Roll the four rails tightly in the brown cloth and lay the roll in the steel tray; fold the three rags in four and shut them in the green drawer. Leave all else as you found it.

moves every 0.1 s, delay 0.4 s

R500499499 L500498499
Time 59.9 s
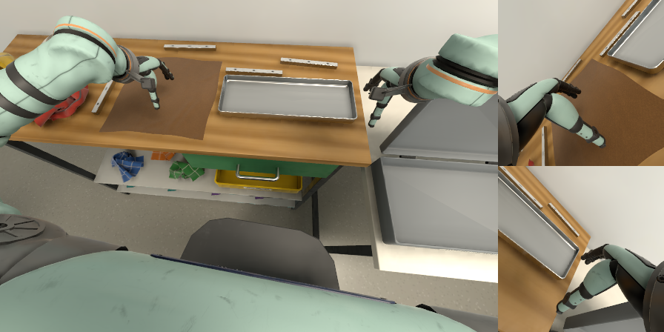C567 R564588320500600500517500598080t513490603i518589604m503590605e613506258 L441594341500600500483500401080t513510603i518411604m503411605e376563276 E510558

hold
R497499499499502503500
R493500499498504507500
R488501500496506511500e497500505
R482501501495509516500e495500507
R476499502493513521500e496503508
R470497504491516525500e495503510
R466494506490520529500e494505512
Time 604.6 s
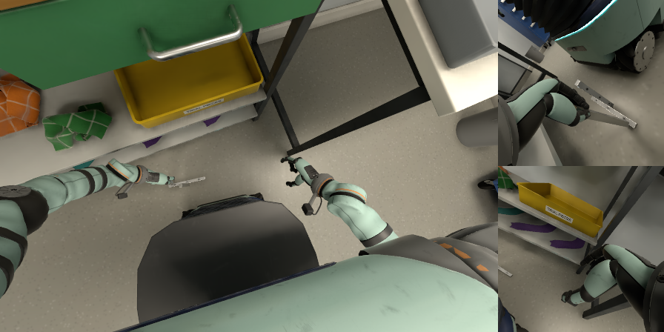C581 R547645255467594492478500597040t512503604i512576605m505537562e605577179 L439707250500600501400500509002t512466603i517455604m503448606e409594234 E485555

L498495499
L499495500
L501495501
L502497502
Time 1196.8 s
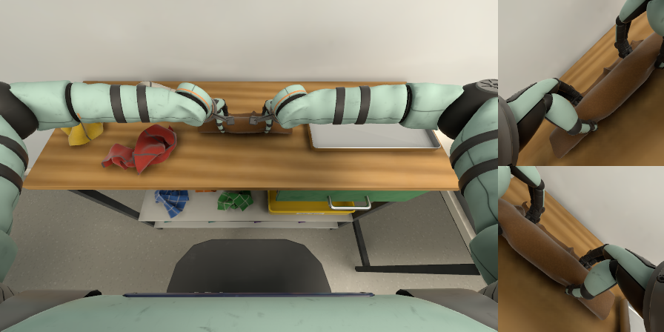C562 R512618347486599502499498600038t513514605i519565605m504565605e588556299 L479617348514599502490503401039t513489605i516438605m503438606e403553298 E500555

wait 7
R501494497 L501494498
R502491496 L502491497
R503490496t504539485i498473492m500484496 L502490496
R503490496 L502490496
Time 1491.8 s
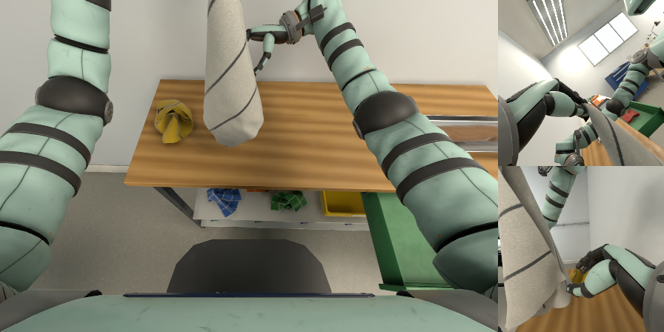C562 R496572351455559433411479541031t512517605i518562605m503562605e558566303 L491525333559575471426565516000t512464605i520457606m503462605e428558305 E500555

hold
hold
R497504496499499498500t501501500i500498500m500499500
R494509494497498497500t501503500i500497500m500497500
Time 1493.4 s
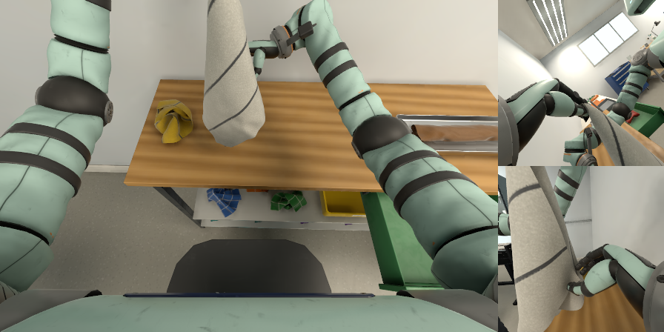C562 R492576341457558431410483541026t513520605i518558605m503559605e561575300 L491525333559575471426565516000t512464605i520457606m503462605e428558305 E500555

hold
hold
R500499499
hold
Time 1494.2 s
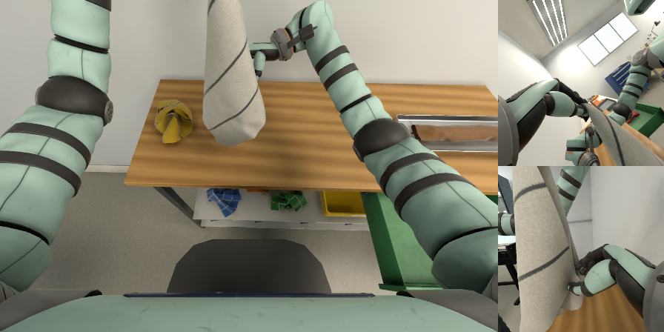C562 R492576340458558430410482540026t513520605i518558605m503559605e562577299 L491525333559575471426565516000t512464605i520457606m503462605e428558305 E500555

hold
R499498498500495499500
R498498498500491498500
R497497498499490498500
R497497497499490498500t500503500i500497500m500497500
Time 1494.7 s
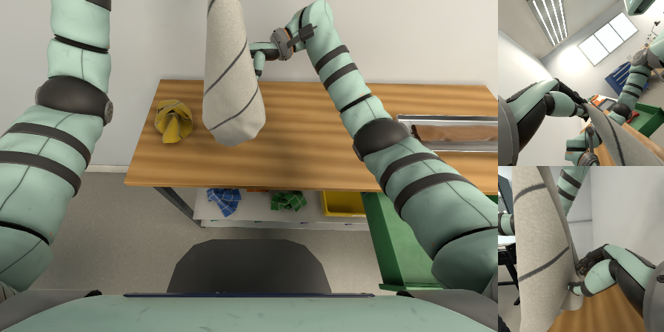C562 R492576340458558430410482540026t513520605i518558605m503559605e562577299 L491525333559575471426565516000t512464605i520457606m503462605e428558305 E500555

R498498497500487496500t500504499m500498499
R500498497500486496500t501511497i500493498m501496499
R501497497500491497500t501518495i500489497m501494498
Rt501517494i500489496m500494498
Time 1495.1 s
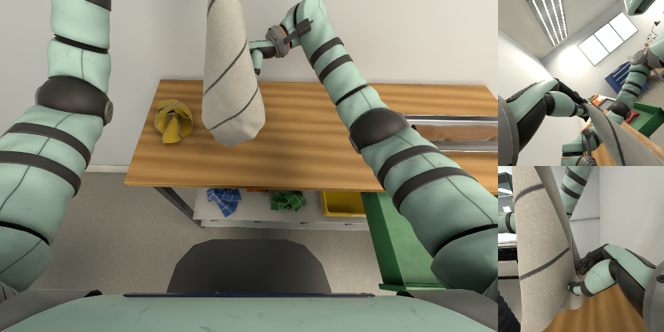C562 R492576340466558426406485531026t513520605i518558605m503559605e558571302 L491525333559575471426565516000t512464605i520457606m503462605e428558305 E500555

Rt501512496
Ri499495499m500496500
hold
Rt501505498
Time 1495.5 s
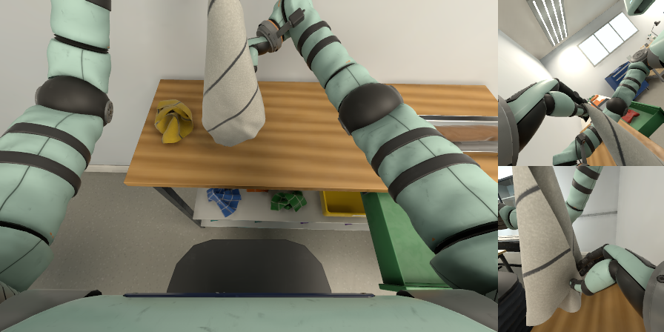C562 R492575339482558421402489514010t513530602i518551604m504554604e549561304 L491525333559575471426565516000t512464605i520457606m503462605e428558305 E500555

Rt501503500i500496499
Rt500500501i500498500m500500501
R501498496t500498502i501499501m500501501
Rt500497502
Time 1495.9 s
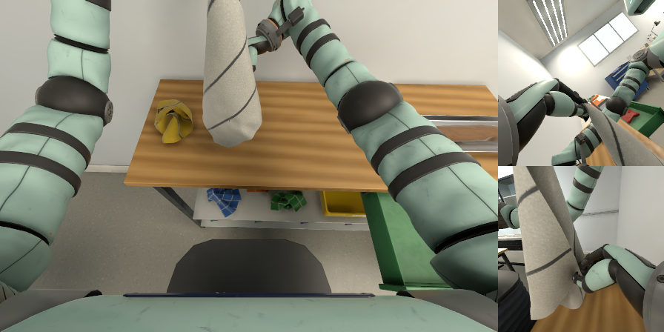C562 R492575339483559421401490514000t513537601i517547603m504549604e549560305 L491525333559575471426565516000t512464605i520457606m503462605e428558305 E500555

Ri501500500
R501499498t500498501
Rm500499500
hold
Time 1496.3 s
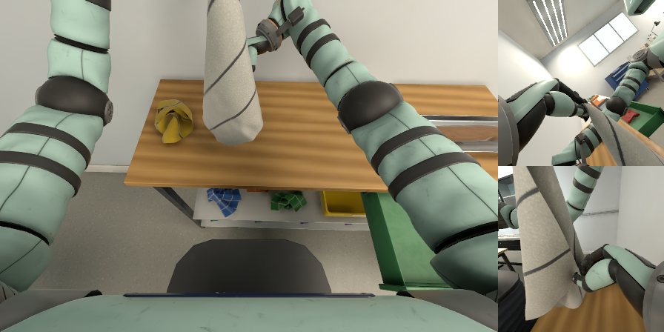C562 R492575339483559421401490514000t513535602i517547604m504549604e549561304 L491525333559575471426565516000t512464605i520457606m503462605e428558305 E500555

Rt500499500
hold
Ri499501501m500501501
Rt500499501
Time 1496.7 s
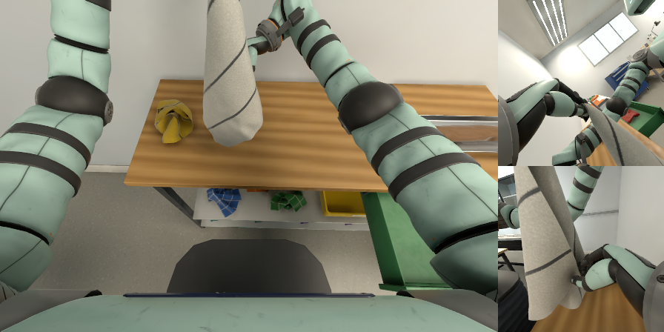C562 R492575339483559421401490514003t513533604i518547604m504549605e549561304 L491525333559575471426565516000t512464605i520457606m503462605e428558305 E500555

hold
Rt500499500
Ri500499500m500499500
Rt500501500
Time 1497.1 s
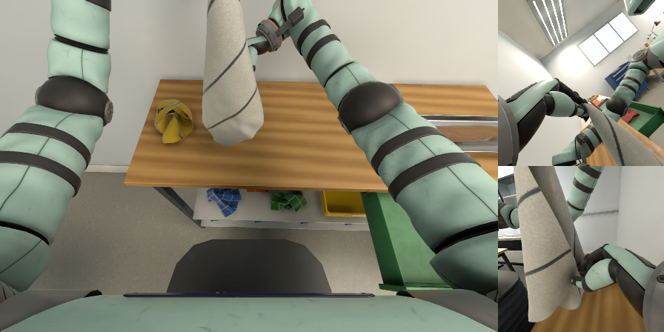C562 R492575339483559421401490514003t513532604i518548605m504548605e549561304 L491525333559575471426565516000t512464605i520457606m503462605e428558305 E500555

hold
hold
hold
Ri500499500m500499500
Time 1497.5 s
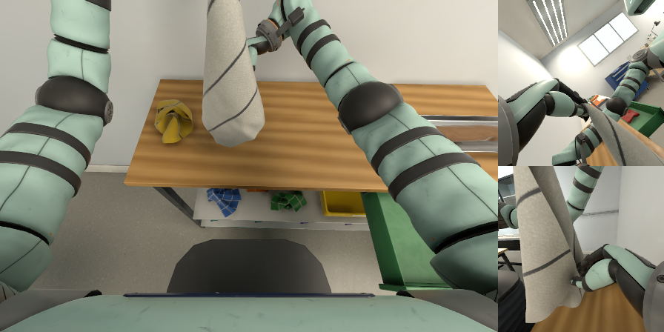C562 R492575339483559421401490514005t512531604i517548605m504549606e549561304 L491525333559575471426565516000t512464605i520457606m503462605e428558305 E500555

hold
hold
hold
Rt500501500
hold
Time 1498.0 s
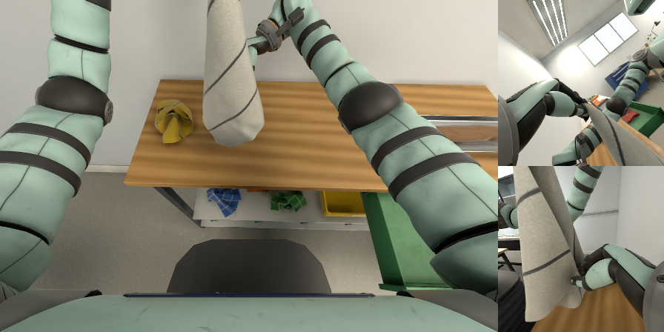C562 R492575339483559421401490514003t513532605i517547605m504548605e549561304 L491525333559575471426565516000t512464605i520457606m503462605e428558305 E500555

Rm500499500
Ri500499500
hold
R502496498t500499500i501500500
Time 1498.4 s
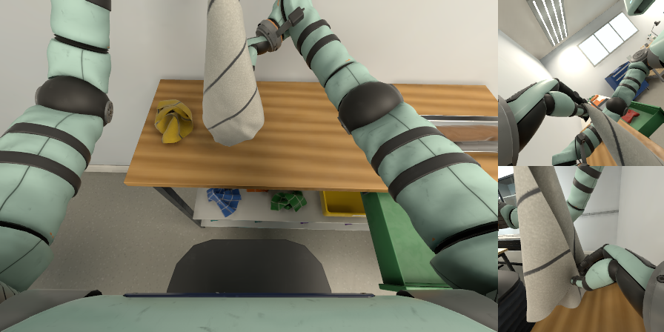C562 R492575339483559421401490514002t513532605i517547605m504547605e549561304 L491525333559575471426565516000t512464605i520457606m503462605e428558305 E500555

R503495498t500502500i500498500m500497500
R504496497t500505500i500495500m500495500
Rm500495500
R502498497t500506500i500494499m500494500
Rt500508499i500496499m500498499
Rt501514495i499490496m500495497
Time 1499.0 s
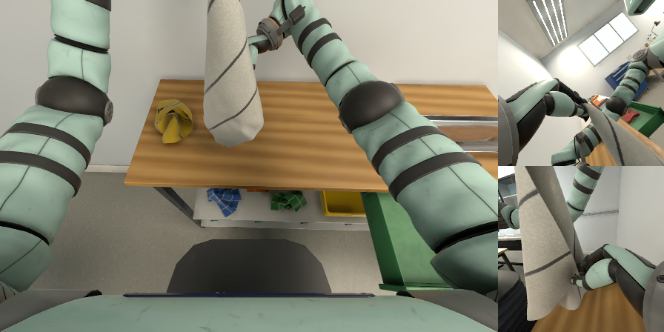C562 R492574339483559421401490514001t513533605i518546605m504546606e549560305 L491525333559575471426565516000t512464605i520457606m503462605e428558305 E500555

Rt502523491i498484493m500491495
Rt502525490i498482492m501490495
hold
Rm501492496
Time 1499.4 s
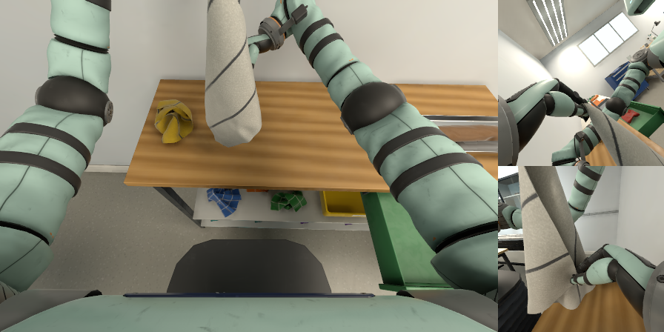C562 R493574339483559421401490514000t512533606i518544606m504542607e550561305 L491525333559575471426565516000t512464605i520457606m503462605e428558305 E500555

hold
hold
hold
hold
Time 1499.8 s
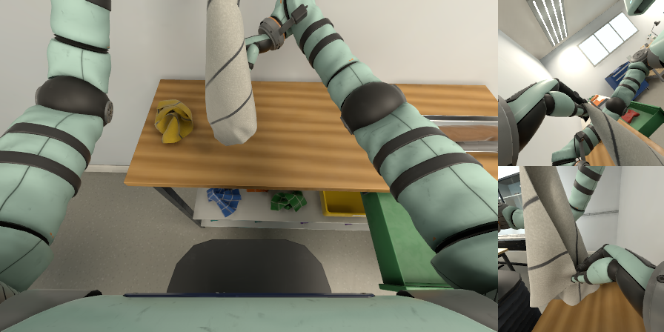C562 R493574339483559421401490514000t513536606i518543606m506541606e550561305 L491525333559575471426565516000t512464605i520457606m503462605e428558305 E500555

hold
hold
hold
hold
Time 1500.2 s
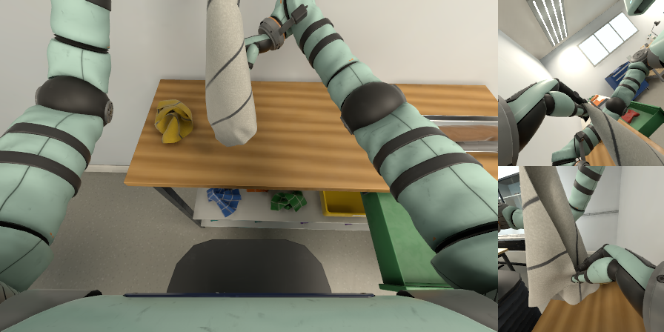C562 R493574339483559421401490514000t513536605i517544606m502540606e550561305 L491525333559575471426565516000t512464605i520457606m503462605e428558305 E500555

hold
hold
hold
hold
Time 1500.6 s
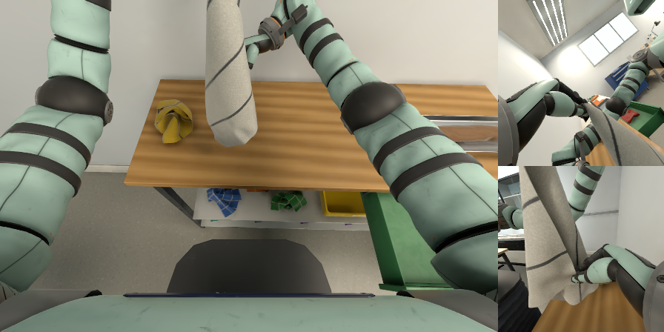C562 R493574339483559421401490514000t513536605i517544606m502540606e550561305 L491525333559575471426565516000t512464605i520457606m503462605e428558305 E500555

hold
hold
R507497500501505500500 L498500502500494502500
R513496503503510500500 L495501506499489503500
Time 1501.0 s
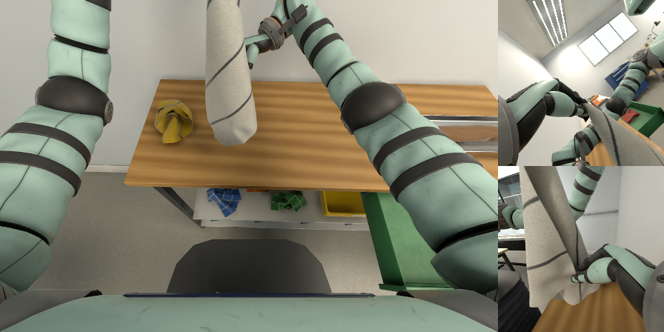C562 R493574339483559421401490514000t513536605i517544606m502540606e550561305 L491525333559575471426565516000t512464605i520457606m503462605e428558305 E500555

R515495504503511500500 L494502507498487503500
R515495504503511500500 L494501506499487504500
R514496504503512500500 L494501506499487504500e494504498
R514496503502511501500 L493502507499487503500
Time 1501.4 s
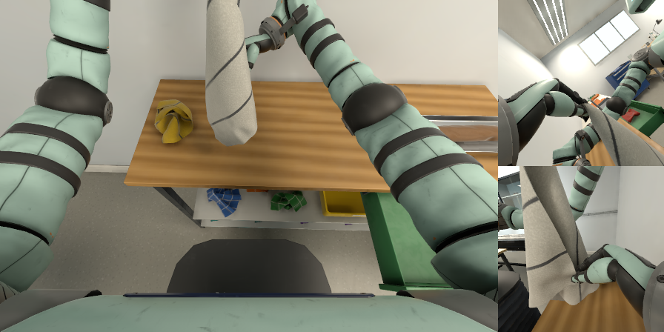C562 R494574339481559422402490516000t513536605i517544606m502540606e553562304 L490525334559576473424564513000t512464605i520457606m503462605e427558305 E500555

R514495503502511501500 L494502507499487503500
R514495504503511500500 L494502507499487504500
R514495504503511500500 L494502507499487504500
R513495504503511500500 L494501507498487503500
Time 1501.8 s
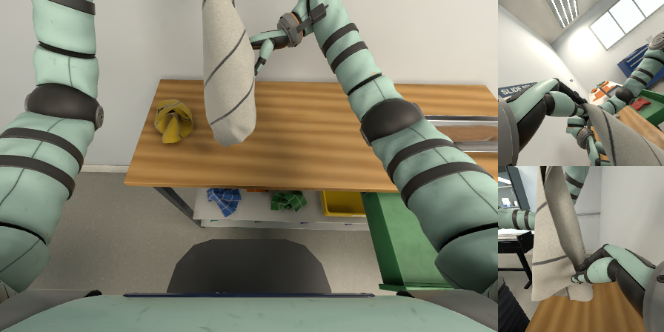C562 R500572342466563430407488535000t513536606i517544606m502540605e566570301 L487527339559579484420559494000t512464605i520457606m503462605e422561304 E500555

R513492505503511499500 L494502508497487503500
R514489506504511498500 L495503509496486503500
R514488507505511498500 L495504509495485503500
R514487507505510498500 L495504509495485503500
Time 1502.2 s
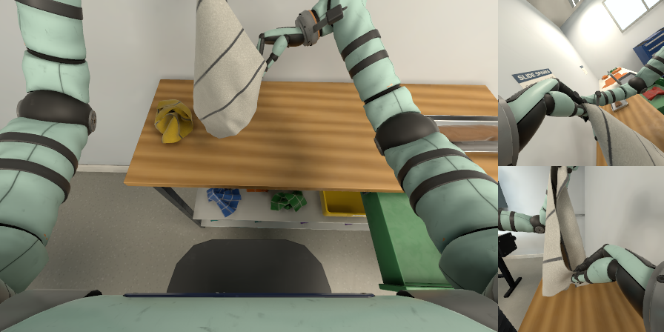C562 R505571345456566439413487548000t513536606i517543606m502539605e572573299 L484528342557582493419555479000t512464605i520457606m503462605e418562302 E500555

R514487506505510498500 L495504509495485503500e497499499
R514487506505511497500 L495503509496485503500
R514488506505511497500 L495503510496485503500
R513488506505511497500 L495504510495485504500
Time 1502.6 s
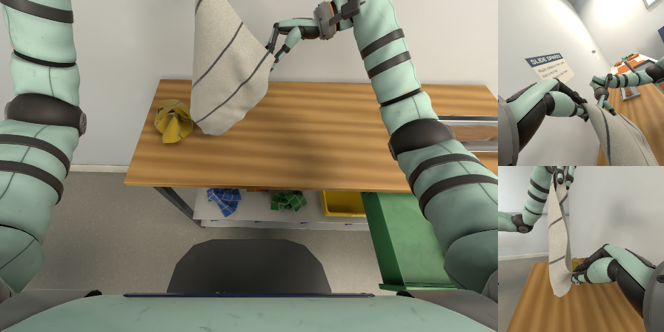C562 R512567349448571453423485562000t513536606i517543606m502539605e580574297 L482530348554584500424549456000t512464605i520457606m503462605e413561301 E500555

R513487506505511498500 L496504509495485503500
R513487506505510498500 L495504509495485503500
R511487507505510496500 L496504509495485502500
R508485507504510495500e502492502 L497504509496485500500
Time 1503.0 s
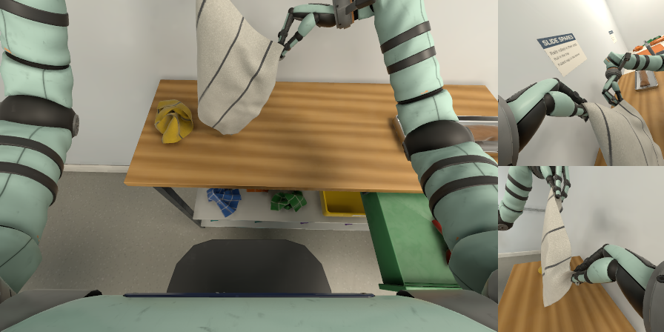C561 R517563352445576465432483572000t513536606i517543606m502539605e585573295 L480533352550586505433542439000t512464605i520457606m503462605e412561301 E500555

R507484507504510495500 L497505508496485500500
R507485507504510495500 L497505508495485500500
R507484507504509495500 L498505509495485500500e504498502
R507484507504509495500 L498505509495484500500e505498503
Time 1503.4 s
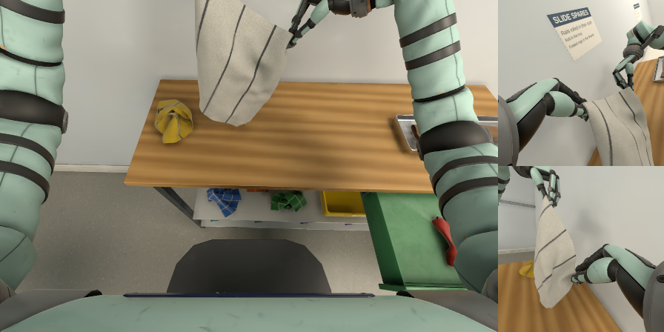C561 R523558356444580480444481580000t513536606i517543606m502539605e589571294 L477535357545589509447534422000t512464605i520457606m503463605e410558300 E500555

R507485507505510495500 L498505508495484500500
R507485506505510495500 L497505508496485500500
R507484506504509496500 L497504508496485500500
R507485506504509496500 L498504507496486500500
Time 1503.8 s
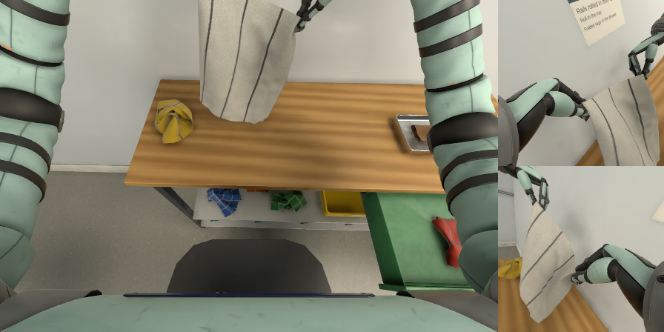C561 R526552360448585493455480587000t513536606i517543606m502539605e591566295 L476538362542590512467528410000t512464605i520457606m503463605e410557301 E500555

R504490503503506497500 L499502504497491500500
hold
R500499499
hold
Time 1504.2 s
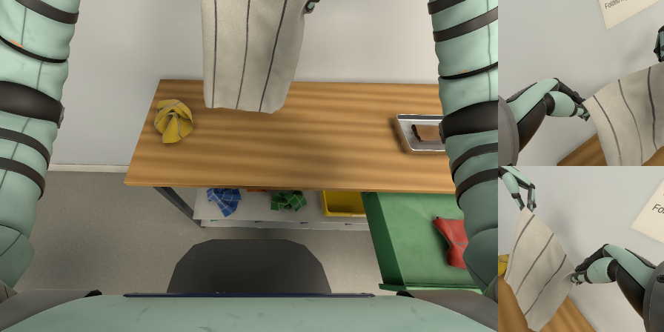C562 R530546364455589506466477591000t513536606i517543606m502538605e592561296 L475541366540591515489521403000t513464605i520457606m503463605e411554301 E500555

hold
hold
R499499499
hold
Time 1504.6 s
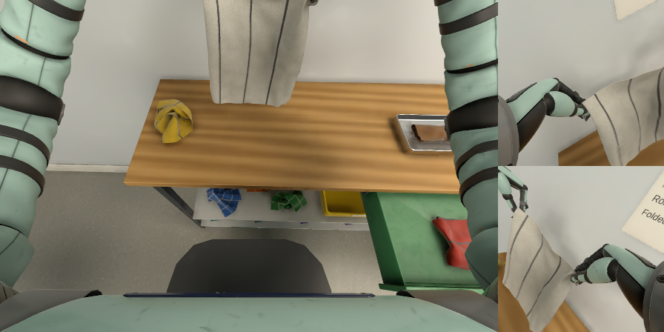C562 R531544366457590510470475592000t513536606i517543606m503538605e592559296 L475542367538591516497518402000t513464605i520457606m503463605e412553302 E500555

R499498499
R499498499
hold
hold
